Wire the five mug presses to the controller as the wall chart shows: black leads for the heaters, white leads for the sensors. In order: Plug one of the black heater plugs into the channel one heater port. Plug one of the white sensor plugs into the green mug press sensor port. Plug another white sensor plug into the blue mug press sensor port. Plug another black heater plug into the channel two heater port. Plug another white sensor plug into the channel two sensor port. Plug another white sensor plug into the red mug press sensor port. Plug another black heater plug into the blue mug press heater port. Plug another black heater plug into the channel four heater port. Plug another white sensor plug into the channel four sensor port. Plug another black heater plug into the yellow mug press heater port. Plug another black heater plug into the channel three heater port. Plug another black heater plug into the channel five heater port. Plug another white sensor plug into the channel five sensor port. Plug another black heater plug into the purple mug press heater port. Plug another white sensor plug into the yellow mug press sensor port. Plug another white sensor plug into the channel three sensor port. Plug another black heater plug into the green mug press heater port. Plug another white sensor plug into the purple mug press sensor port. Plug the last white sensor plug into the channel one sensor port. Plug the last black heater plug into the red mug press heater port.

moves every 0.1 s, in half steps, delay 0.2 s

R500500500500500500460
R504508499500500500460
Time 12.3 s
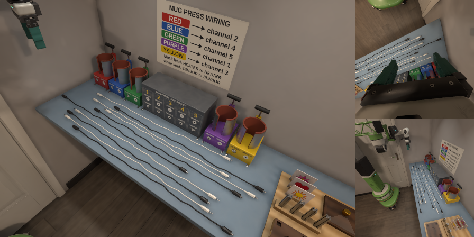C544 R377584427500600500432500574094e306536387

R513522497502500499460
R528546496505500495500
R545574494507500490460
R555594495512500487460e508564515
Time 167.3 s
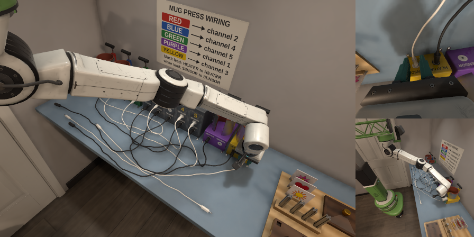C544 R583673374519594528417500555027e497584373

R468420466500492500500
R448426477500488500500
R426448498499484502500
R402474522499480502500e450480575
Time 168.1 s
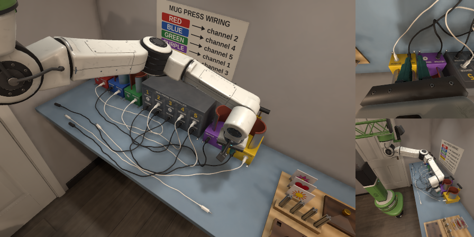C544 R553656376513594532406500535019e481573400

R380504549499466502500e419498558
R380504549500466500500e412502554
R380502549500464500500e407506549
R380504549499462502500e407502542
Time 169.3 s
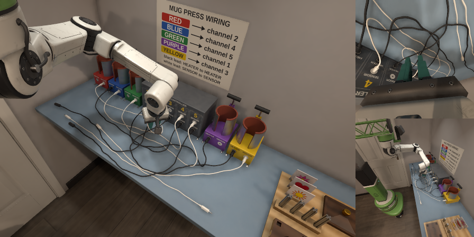C544 R477658406487594531408500460019e417571424

R380502541500470500500e386480483
R380502541499474502500e389478475
R381504539499476502500e385482465
R382504529500478500500e378504447
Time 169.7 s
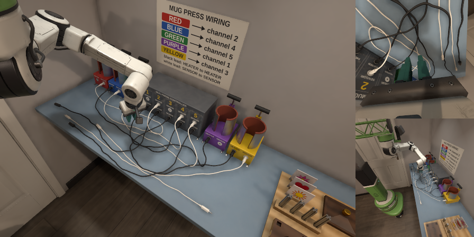C544 R451658415480594527419500441019e392567421

R387502516500482500500e380506439
R404502500500488500500e401514437
R426504491502492501500e426512446
R447512489
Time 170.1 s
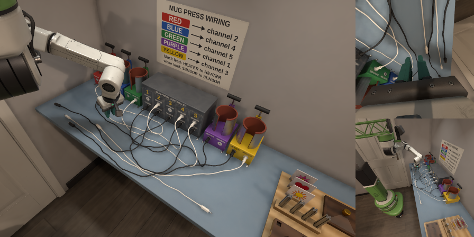C544 R428659419477594524428500431019e367568408

R462522495
R472526503
R479526507
R490516507500498500500
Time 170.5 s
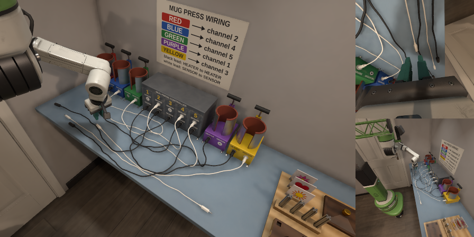C544 R419663418476594524429500430019e359569402

hold
hold
hold
R498512501
R495528505
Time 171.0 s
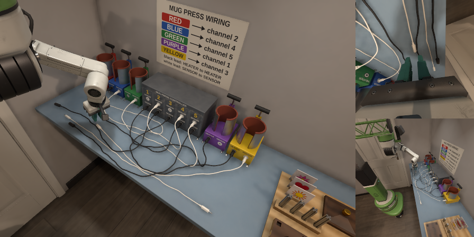C544 R417665419476594524430500429019e359570401

R493544509500498500500
R493550509500496500500e511530499
R494546507e509526498
R497536503500498500500e509522498
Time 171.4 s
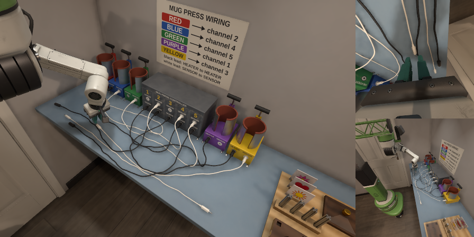C544 R416672420476594524430500428019e360575400

R499528502e508518500
R504522501
R507512506
R509504511
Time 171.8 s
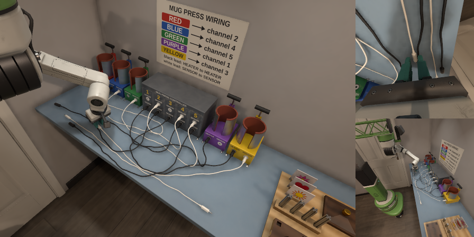C544 R416680421475594523431500427019e361579400

R508504508
R505508504
R502506501500500500497
hold
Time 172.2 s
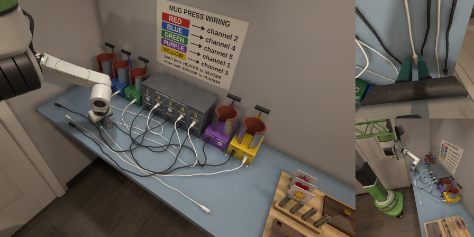C544 R417681422475594523431500427020e363580401

hold
hold
R502504501501500498484
hold
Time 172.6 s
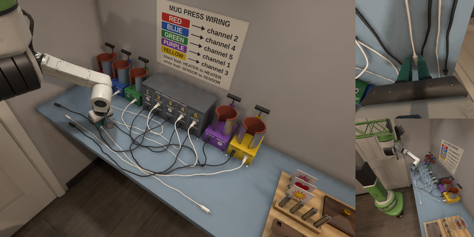C544 R417682422475594523431500427016e363581401

hold
hold
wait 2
R505484495
R512466493500502500500
